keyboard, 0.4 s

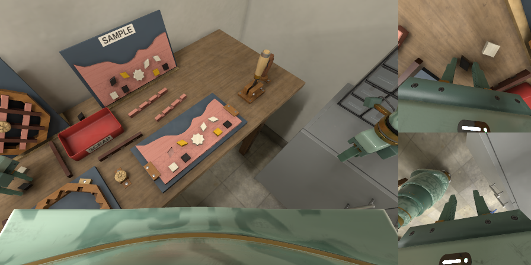R 432 473 197, 0 100 -1, 95 1 30, 38. L -554 565 132, 1 100 0, 21 0 98, 35. Base. Head 0 60. Camera 586, 0 87 50, 100 0 0

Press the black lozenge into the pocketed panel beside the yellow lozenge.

L> x35
